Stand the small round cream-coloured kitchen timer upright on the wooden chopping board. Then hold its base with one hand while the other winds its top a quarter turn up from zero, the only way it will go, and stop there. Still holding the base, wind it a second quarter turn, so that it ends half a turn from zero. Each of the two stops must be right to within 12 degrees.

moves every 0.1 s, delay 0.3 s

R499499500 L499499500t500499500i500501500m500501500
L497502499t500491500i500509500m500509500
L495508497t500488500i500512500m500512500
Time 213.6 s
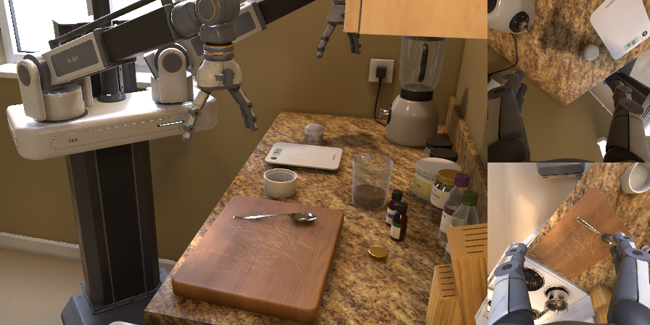C524 R489590497499600500587501550126t500425646i512574647m488574647e470536511 L576580656500600500413500450126t500575645i512426647m488426647e554528652

L492517495t500489500i500511500m500511500
L489525492t500491500i500511500m500511500
L485533489t500493500i500511500m500511500
L483540487t500494500i500510500m500510500
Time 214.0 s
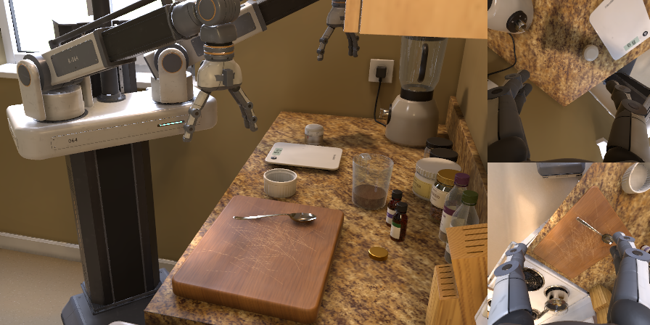C524 R489590497499600500587501550126t500425646i512574647m488574647e470536511 L575584655500600500413500450110t500564646i512437647m488437647e552532651

L481545486t500494500i500504500m500504500
L481547486t500497500i500499500m500499500
L481547486t500496501i500506500m500506500
L482546486t500500499i500502500m500502500
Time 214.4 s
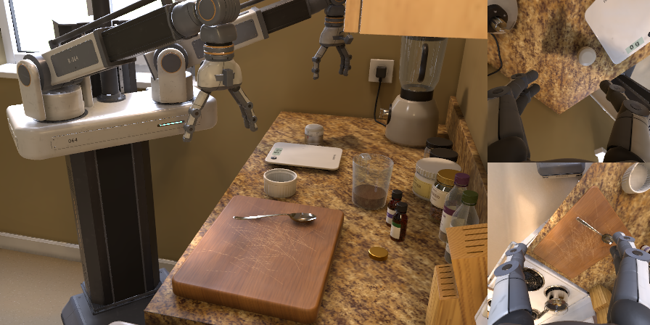C524 R489590497499600500587501550126t500425646i512574647m488574647e470536511 L568601650500600500413500450091t500556646i512448647m488448647e545547646

L483542488t500499500i500501500m500501500
L486536491t500487499i500509500m500509500
L490527493t500499500i500499500m500499500
L493519495t500493500i500505500m500505500
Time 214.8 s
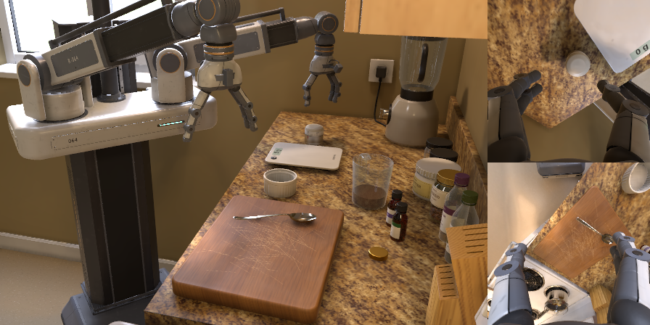C524 R489590497499600500587501550126t500425646i512574647m488574647e470536511 L561621644500600500413500450087t500554646i512450647m488450647e537563641

L495511497t500505500i500495500m500495500
hold
hold
hold
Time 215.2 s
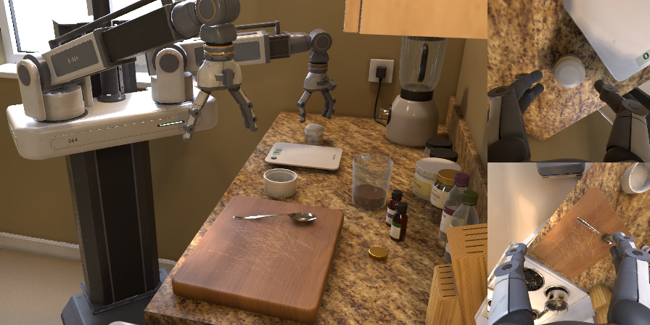C524 R489590497499600500587501550126t500425646i512574647m488574647e470536511 L558631641500600500413500450078t500548646i512453647m488453647e533571639

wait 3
L498498500
L498497500
hold
hold
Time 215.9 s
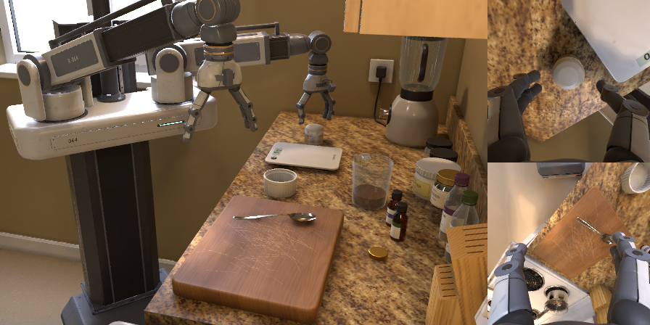C524 R489590497499600500587501550126t500425646i512574647m488574647e470536511 L558631641500600500413500450085t500552646i512449647m488449647e533571639

L499500501t500498500
L499504501t500495500i500504500m500504500
L499510501
L500516500
L500520500t500499500i500501500m500501500
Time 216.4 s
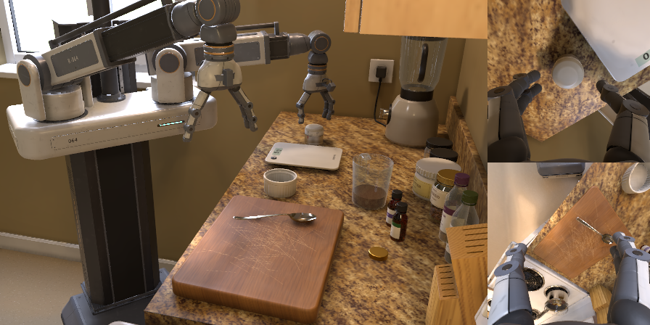C524 R489590497499600500587501550126t500425646i512574647m488574647e470536511 L558631642500600500413500450085t500551646i512449647m488449647e533572640

L499521500t500490500i500508500m500508500
L499520501t500501500i500501500m500501500
L499516501t500490499i500510499m500510499
L499511500t500504500i500498500m500498500
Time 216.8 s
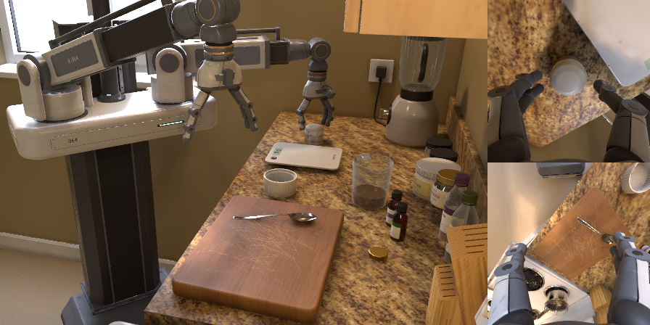C524 R489590497499600500587501550126t500425646i512574647m488574647e470536511 L558639642500600500413500450077t500547646i512453647m488453647e533578640

L499505500
hold
hold
hold
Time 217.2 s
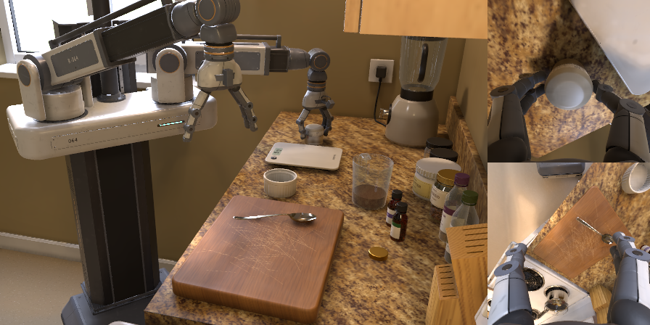C524 R489590497499600500587501550126t500425646i512574647m488574647e470536511 L558645642500600500413500450067t500542646i512458647m488458647e533583640

Lt500496500i500504500m500504500
Lt500489500i500511500m500511500
Li500511500m500511500
Lt500489499i500512499m500512499
Lt500498499i500501499m500501499
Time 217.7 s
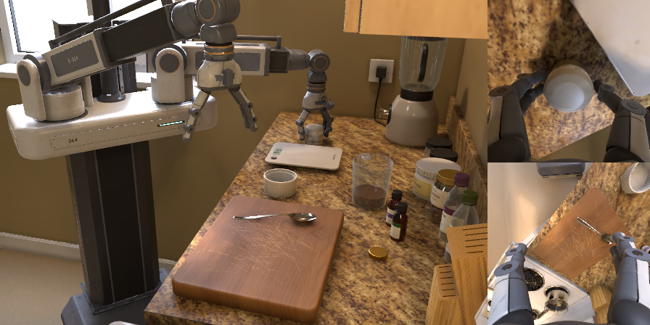C524 R489590497499600500587501550126t500425646i512574647m488574647e470536511 L558645642500600500413500450068t500543646i512458647m488458647e533583640

Lt500488497i500508498m500507498
Lt500477494i500516497m500514497
Lt500472491i500522495m500520495
R499500500t500504500i500496500m500496500 L499497500t500473492
R500505496502502499500t500512500i500488500m500488500 L499491499t500472491i500525494m500523495
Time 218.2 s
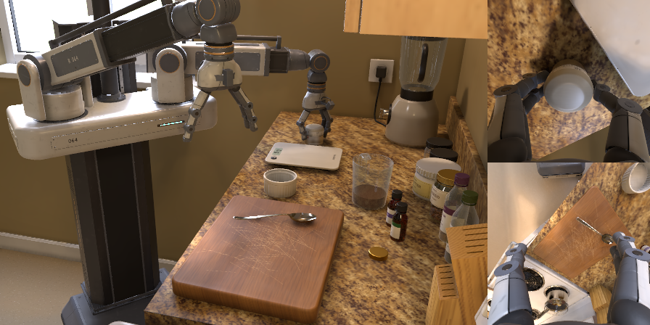C524 R489590497499600500587501550126t500425646i512574647m488574647e470536511 L558645642500600500413500450055t500537645i512463646m488465646e533583640

R502511492504505498500 L499482499t500472492
R503514490507509496500t500510499i500489499m500489499 L498472498
R503514491509512495500t500507499i500490499m500490499 L498465496
R502511492510513495500t500506500i500489500m500489500 L496462486
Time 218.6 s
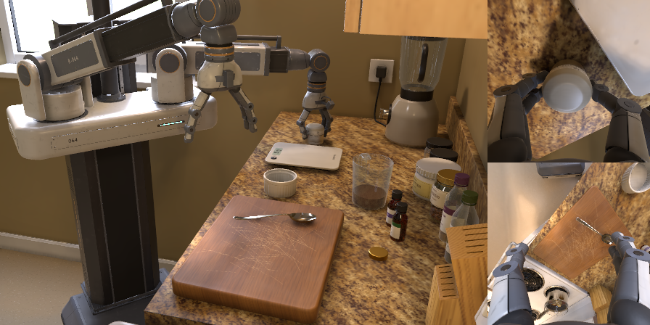C524 R490592496500600502588499548116t500432646i512566647m488566647e470538509 L558643642500600500413500450053t500535645i512464646m488465646e533580639

R501510492511514495500t500506500i500495500m500495500 L493464474
R501510493511514494500t500506500i500495500m500495500 L490476460
R501511493511514494500t500502500i500499500m500499500 L488489452
R501511493511514495500t500503501i500492500m500492500 L487497448500498500500
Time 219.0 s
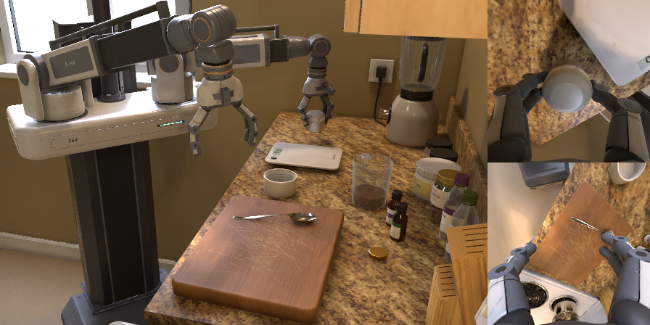C524 R492597492507599515594488531095t500442645i512553646m488553646e468543499 L557629637500600500413500450053t500535645i512464646m488465646e532569635

R501510493511514495500t500501500i500499500m500499500 L487498448500497500500
R501510493511515494500t500503500i500497500m500497500 L487498448499496500500
R501510494511515494500t500514500i500491500m500491500 L487498449499495500500
R501510494511514494500t500502500i500501500m500501500 L487498449499494500500
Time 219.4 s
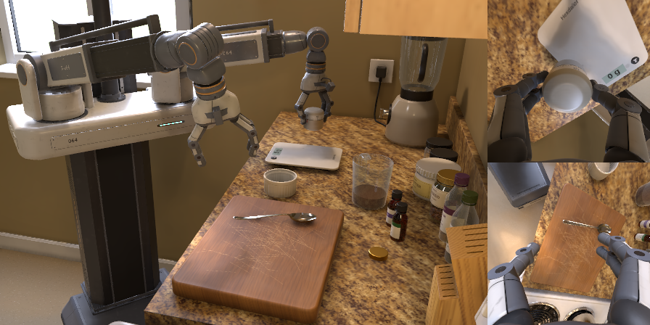C524 R493602489519594528597478508086t500446646i512549647m488549647e463550490 L553625617500600501414500449053t500535645i512464646m488465646e527567618

R501511494511514495500i500503500m500503500 L488498448499494500500
R501511495511514495500 L488499448499495500500
R501511495510514494500 L487499448500495500500
R500511494510514494500 L487498448500495500500
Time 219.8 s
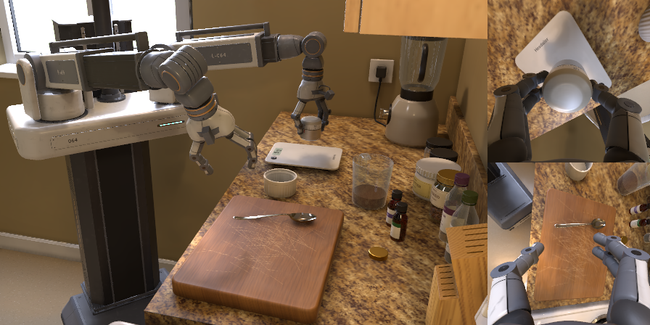C524 R494607487534587537594471483075t500453646i512545647m488545647e457558483 L548625595500600500418500442053t500535645i512464646m488465646e524567601

R500511495511514494500 L487498449499495500500
R501511495511514495500 L488498449499494500500
R501511495511514495500 L488498449499494500500
R501511495511514494500 L487498448499495500500
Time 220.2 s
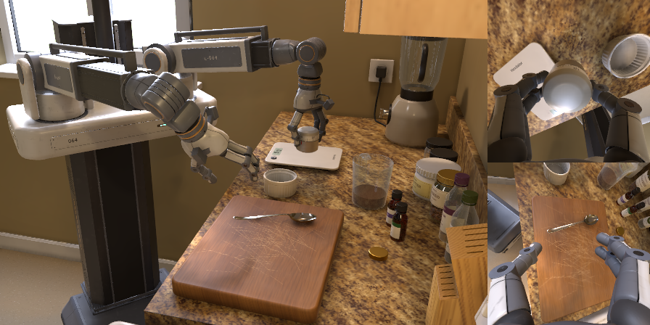C524 R495612484548577541586469459083t500449646i512550647m488550647e450568479 L543625572500600501423501436053t500535645i512464646m488465646e521567582

R501510496510514494500 L487498449499495500500
R501511496510514495500 L487498449499495500500
R500511495511514495500 L488498449499495500500
R501511496511514494500 L488498448500494500500
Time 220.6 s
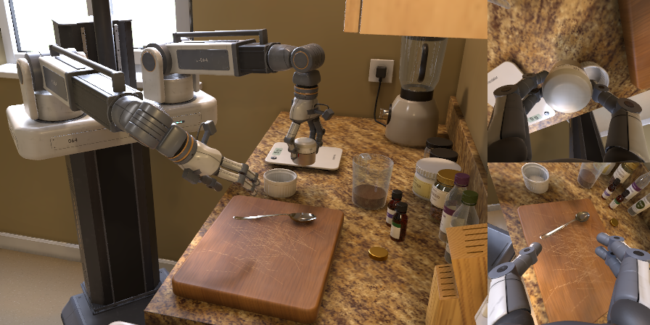C524 R497618482562566542573471437083t500449646i512550647m488550647e444578478 L538625550500600500429500430053t500535645i512464646m488465646e519567564

R501511496511515494500 L487497449500494500500
R501511496511515495500 L487498449499495500500
R501511496511514495500 L487499449499495500500
R501511497510514494500 L488501449499496500500
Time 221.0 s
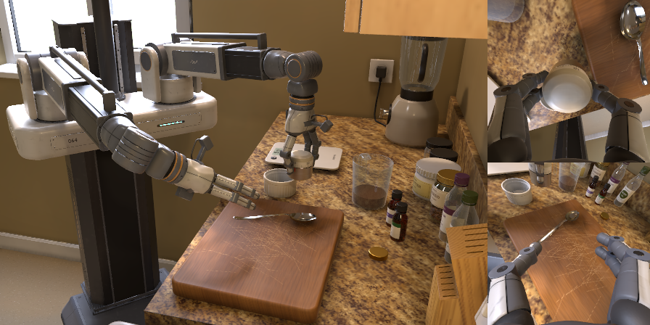C524 R498623480575554537555478420083t500449646i512550647m488550647e438588480 L533625527500600501435501424053t500535645i512464646m488465646e517566544

R501512497510514494500 L488502449499497500500
R501512496510514495500 L488503450
R502513495510513496500 L488505452
R502514495507510496500 L489506458
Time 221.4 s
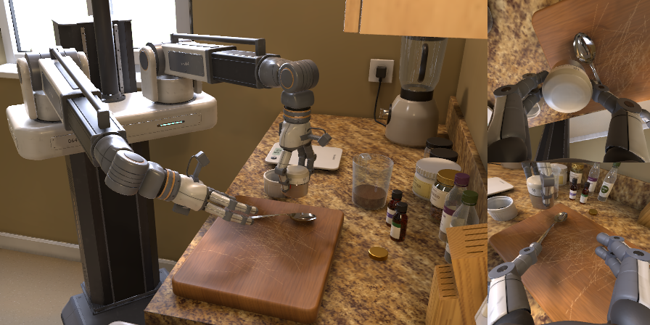C524 R499628478586543528535488407083t500449646i512550647m488550647e433598483 L528626505500600500440500420053t500535645i512464646m488465646e515567523

R503514496504506497500 L491506465
R502509497502503499500 L493506474
L495505483
L497501492
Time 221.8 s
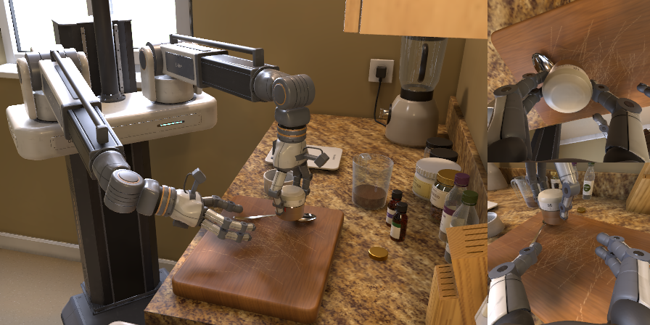C524 R500634475592535518519499402083t500449646i512550647m488550647e431607486 L524629485500600500441500420053t500535645i512464646m488465646e512569506

L499498498
hold
hold
hold
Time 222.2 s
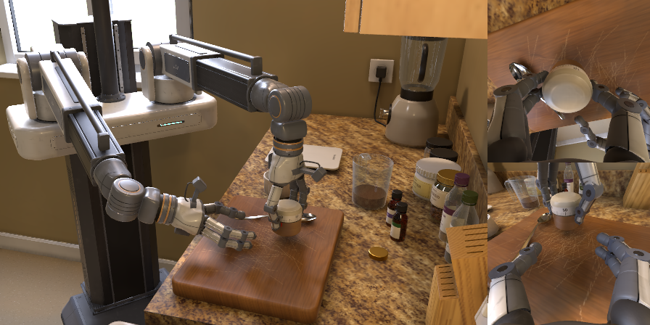C524 R501636474592534516517500402083t500449646i512550647m488550647e432608486 L522632478500600500440500420053t500535645i512464646m488465646e512571501

R499498501
R499497502 L500498502
R499497502
hold
L500498501
hold
